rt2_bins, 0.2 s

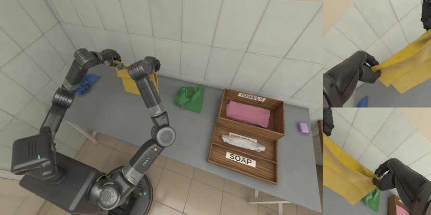R 642 -160 402, 28 4 -96, 95 10 28, 5, tips 16 39 123, 21 59 126, 4 58 125, -13 53 122, -27 55 109. L 638 51 403, 28 -4 -96, -96 7 -28, 4, tips 16 -42 121, 21 -60 125, 4 -61 125, -13 -57 122, -27 -59 109. Base. Camera 90 -481 1010, 48 25 -84, 35 -93 -7

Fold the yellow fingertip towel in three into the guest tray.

0 128 128 128 128 128 128 255 128 128 128 128 128 128 128 128 128 128 128 128 128 128 128 128 128 128 128 128 128 255 128 128 128 128 128 128 128 128 128 128 128 128 128 128 128 133 83 129
